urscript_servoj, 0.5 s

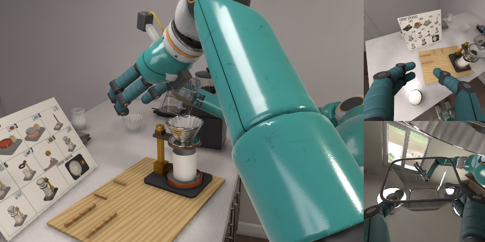R joints 69 36 -14 57 -30 94 1, 514 -111 324, -36 90 25, -89 -25 -38, 80, tips 0 -51 145, 12 47 146, -12 46 147. L joints 115 101 -54 114 -72 81 -61, 422 283 424, 70 -25 -67, -35 -94 -2, 35, tips 0 27 145, 12 -26 147, -12 -26 146. Torso joints 477. Base. Camera 133 716 579, 40 -85 -35, -91 -42 -1
servoj([1.2091, 0.6369, -0.2517, 1.0014, -0.5271, 1.6364, 0.0239]) # right
rq_move(93) # right
set_thumb([0.000, -0.051, 0.145]) # right
set_index([0.012, 0.047, 0.146]) # right
set_middle([-0.012, 0.046, 0.147]) # right
servoj([2.0006, 1.7669, -0.9354, 1.9978, -1.2650, 1.4073, -1.0713]) # left
rq_move(183) # left
set_thumb([0.000, 0.027, 0.145]) # left
set_index([0.012, -0.026, 0.147]) # left
set_middle([-0.012, -0.026, 0.146]) # left
set_torso([0.477])
set_base([0.000, 0.000, 0.0000])

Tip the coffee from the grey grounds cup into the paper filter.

servoj([1.2244, 0.6445, -0.2608, 0.9985, -0.5407, 1.6375, 0.0251]) # right
rq_move(123) # right
set_thumb([0.000, -0.025, 0.142]) # right
set_index([0.012, 0.025, 0.144]) # right
set_middle([-0.012, 0.026, 0.145]) # right
set_base([0.000, 0.000, -0.0001])
